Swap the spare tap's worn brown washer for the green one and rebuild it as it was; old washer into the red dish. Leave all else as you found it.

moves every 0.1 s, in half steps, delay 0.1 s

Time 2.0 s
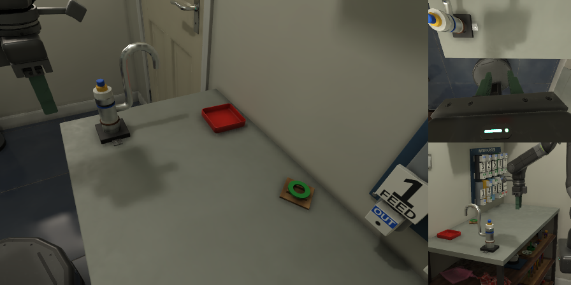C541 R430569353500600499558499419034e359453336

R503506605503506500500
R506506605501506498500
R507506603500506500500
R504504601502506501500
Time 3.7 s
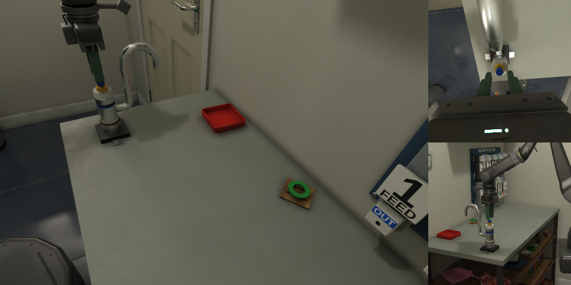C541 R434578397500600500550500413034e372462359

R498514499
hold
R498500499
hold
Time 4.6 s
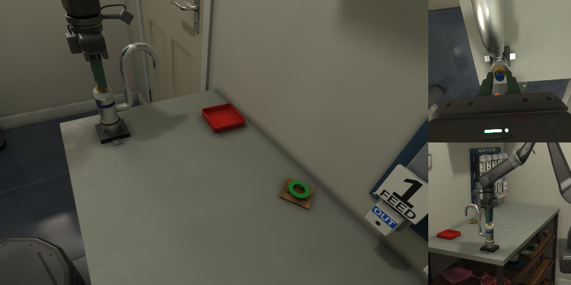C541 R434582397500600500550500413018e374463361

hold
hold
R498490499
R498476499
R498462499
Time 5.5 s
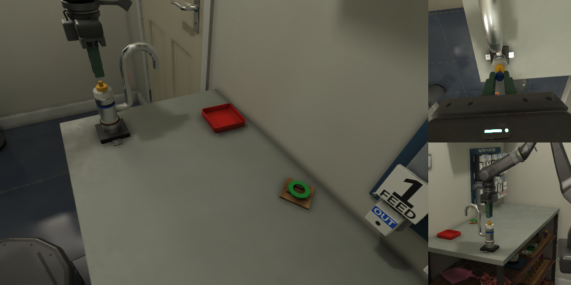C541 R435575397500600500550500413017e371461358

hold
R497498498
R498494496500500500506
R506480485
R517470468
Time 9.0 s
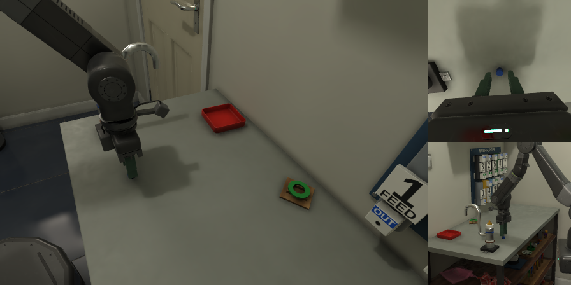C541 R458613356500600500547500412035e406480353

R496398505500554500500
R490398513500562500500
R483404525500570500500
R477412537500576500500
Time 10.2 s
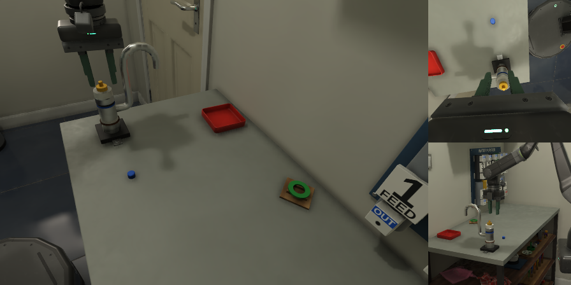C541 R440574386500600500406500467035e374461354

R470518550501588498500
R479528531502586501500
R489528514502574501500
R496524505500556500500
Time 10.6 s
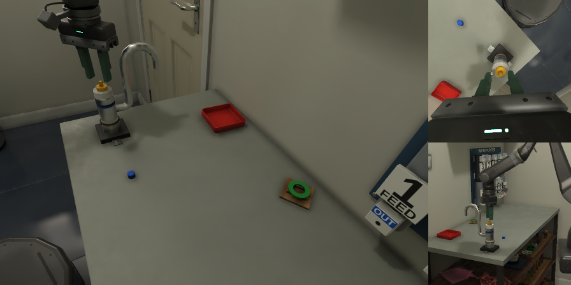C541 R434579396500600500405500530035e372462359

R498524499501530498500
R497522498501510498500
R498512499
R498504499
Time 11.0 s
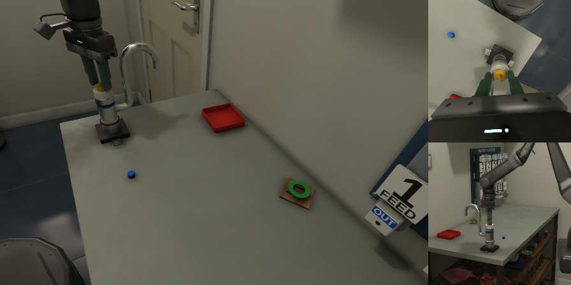C541 R434584397500600500413500549035e374463362

hold
hold
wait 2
R498496499
hold
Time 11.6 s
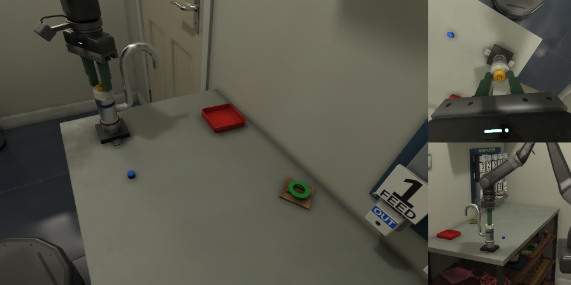C541 R434584397500600500413500548035e374464362

hold
R498498499500500500465
hold
hold
hold
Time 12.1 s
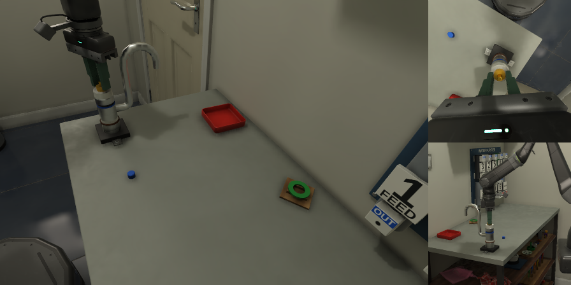C541 R434584397500600500413500548025e374463362

hold
R498500499500470500500
R498500499500424500500
R498500499500394500500
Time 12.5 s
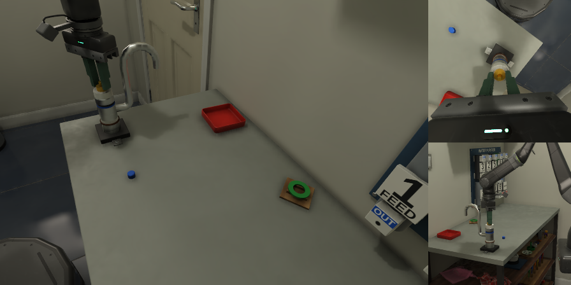C541 R434584397500600500406500533025e374463362

R497500498500386500500
R497500498500384500500
R497500498500384500500
R497500498500386500500
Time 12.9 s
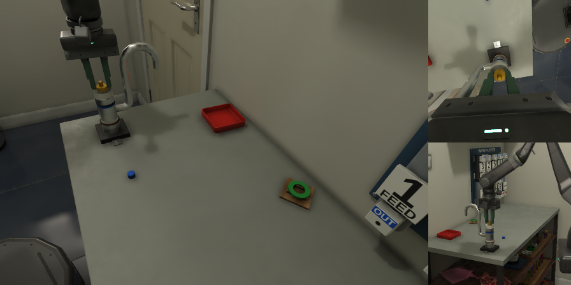C541 R434584397500600500413500450025e374463362

R497500498500386500500
R497500498500386500500
R497500498498386499500
R497500498498384499500
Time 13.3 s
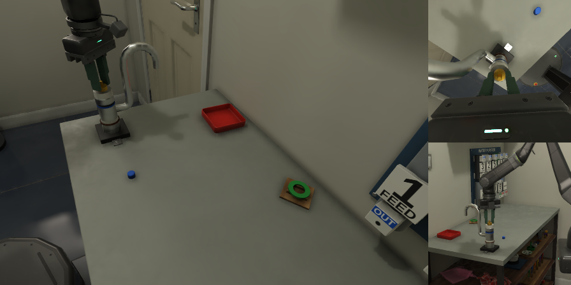C541 R434584397500600500481500402025e374463361

R497500498499384502500
R497500498499386502500
R497500498500386500500
R497500498500386500500
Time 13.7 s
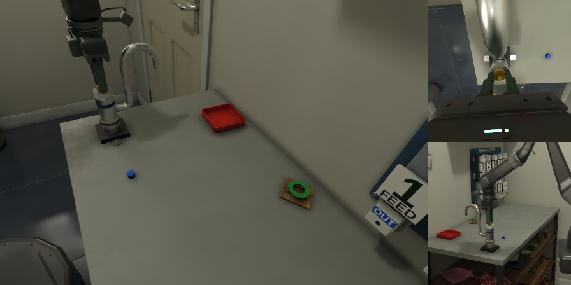C541 R434584397500600500563500422025e374463362

R497500498498386499500
R497500498498386499500
R497500498498384499500
R497500498500384500500
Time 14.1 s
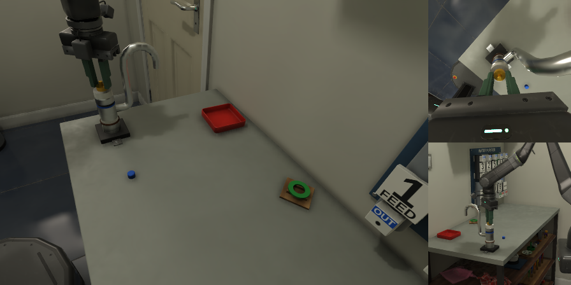C541 R434584397500600500600500497025e374463361

R497500498500386500500
R497500498498386499500
R497500498498386499500
R497500498500386500500
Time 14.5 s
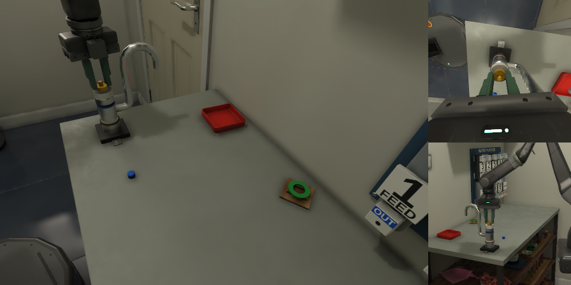C541 R434584397500600500566500575025e374463362

R497500498500386500500
R497500498500414500500
R497500498500462500500
R497500498500492500500
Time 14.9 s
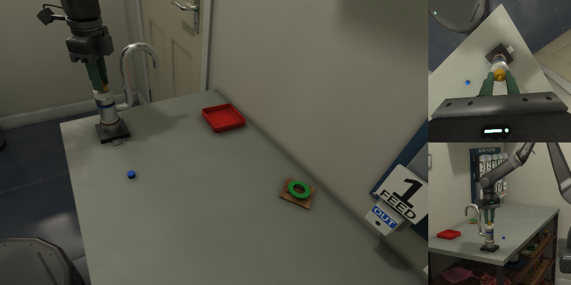C541 R434584397500600500503500600025e374463361

hold
R497500498499500502510
hold
R497500498500502500500
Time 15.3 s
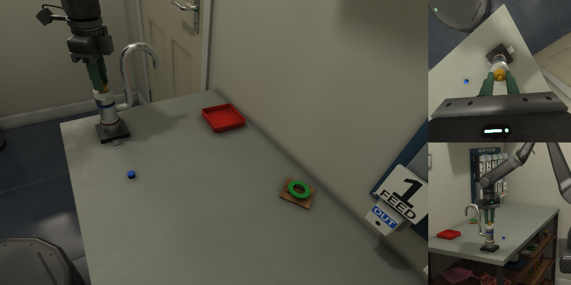C541 R434584397500600500501500600025e374463362

R497500498500532500500
R497500498500578500500
R500498500500606500500
R500498500500614500500
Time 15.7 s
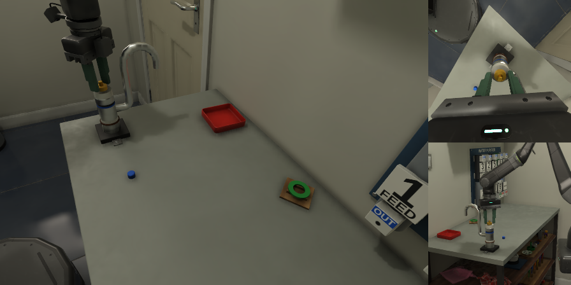C541 R434584396500600500538500592035e374463361

R498498499500614500500
R498498499500614500500
R498498499500614500500
R498500499500614500500
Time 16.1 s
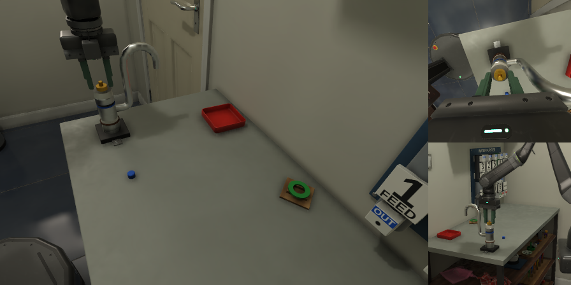C541 R434584397500600500595500531035e374463362

R498500499500616500500
R498500499500616500500
R498498499500614500500
R498498499500614500500
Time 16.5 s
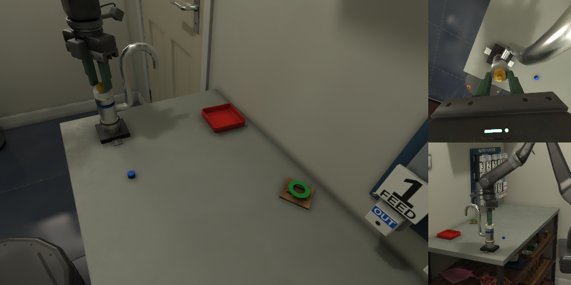C541 R434584397500600500585500447035e374464362

R498498499501614498500
R498498499501614498500
R497498498500614500500
R498500499500614500500
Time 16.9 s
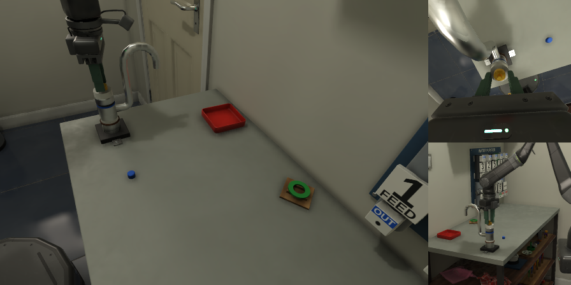C541 R434584397500600500515500401035e374463362

R498500499500614500500
R498498499500614500500
R498498499501616498500
R498500499501616498500
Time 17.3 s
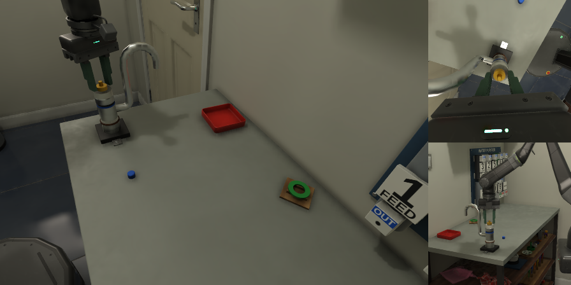C541 R434584397500600499434500425035e374464362

R498498499500614500500
R498498499502614501500
R498500499501614498500
R497500498500614500500
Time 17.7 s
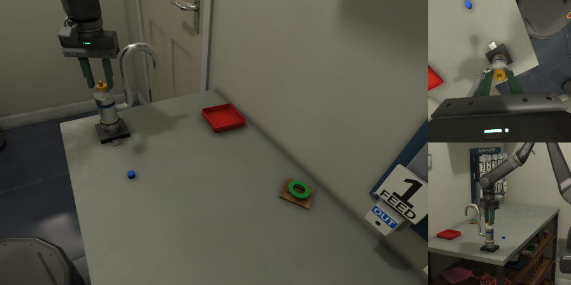C541 R434584397500600500400500501035e375464362

R498498499500584500500
R500498497500538500500
R498498499
hold
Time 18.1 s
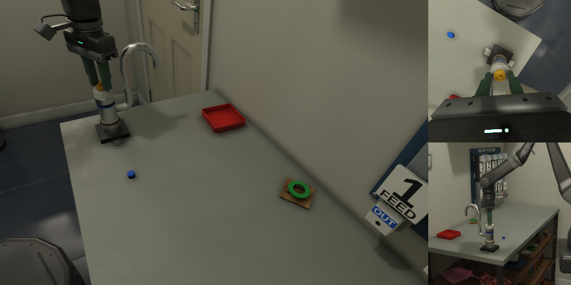C541 R434584396500600500413500549035e375464362

R498498499500500500466
hold
hold
R498500499501468498500
R498498499501422498500
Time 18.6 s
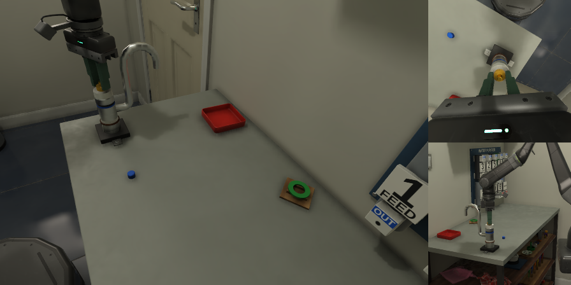C541 R434584397500600500413500549024e375464362

R498498499500394500500
R498498499500388500500
R498498499500386500500
R498498499500384500500
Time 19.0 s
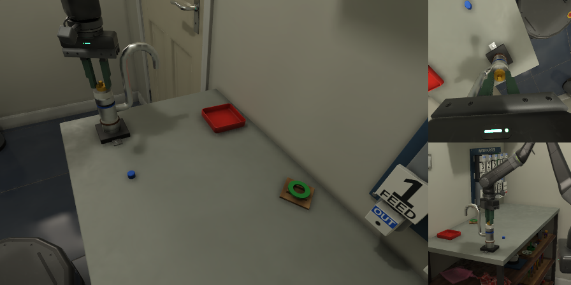C541 R434584396500600500402500481024e375463362

R497498498500384500500
R497498498500386500500
R497498498500386500500
R497498498500386500500
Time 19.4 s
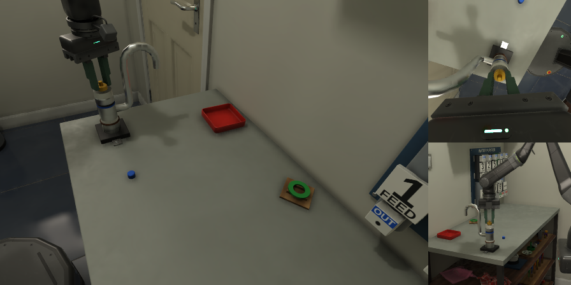C541 R435584397500600500451500413024e374463362

R497498498500386500500
R497498498500386500500
R497498498500386500500
R497498498500384500500
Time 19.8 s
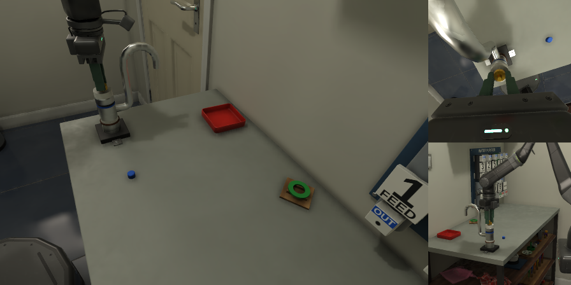C541 R435584397500600500535500406024e374463362

R497498498500384500500
R497498498498386499500
R497498498498386499500
R497498498500386500500
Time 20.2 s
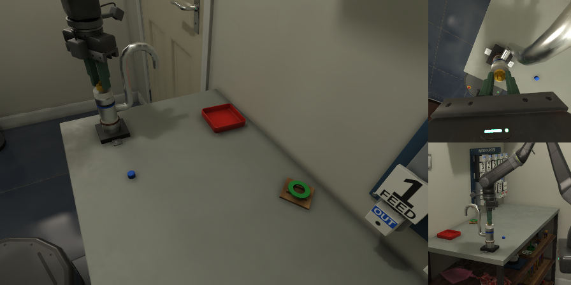C541 R434584397500600500594500466024e374463362

R497498498500386500500
R497498498500386500500
R497498498500384500500
R498498496498384499500
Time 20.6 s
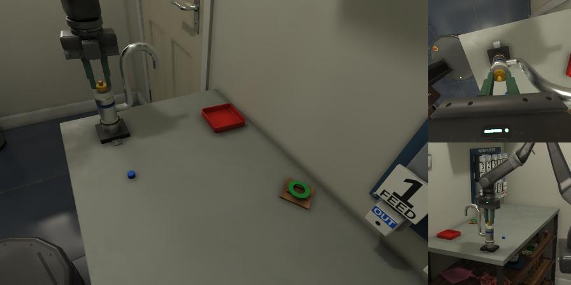C541 R434584397500600500587500549024e374463362

R498498496498386499500
R497498498500386500500
R498500499500416500500
R498500499500462500500
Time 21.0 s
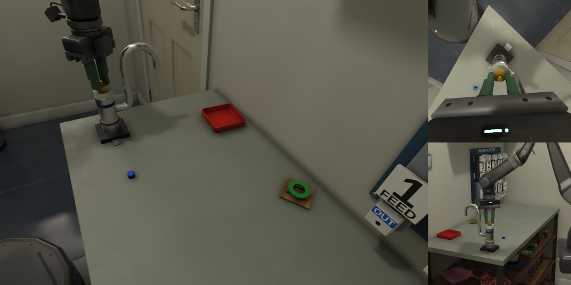C541 R434584397500600500518500598024e374463361

hold
hold
R498500499500500500510
R498500499500508500500
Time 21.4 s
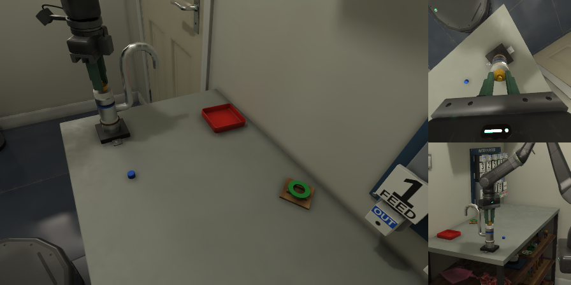C541 R434584397500600500502500600024e374463362

R498500499500550500500
R498500499500592500500
R498500499500610500500
R498498499500614500500
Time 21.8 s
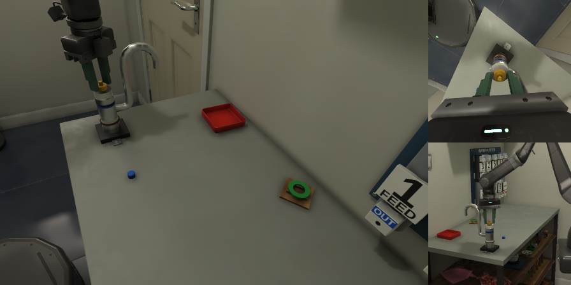C541 R434584397500600500546500589034e374463362

R498498499500614500500
R498498499500614500500
R498498499500614500500
R498498499500616500500
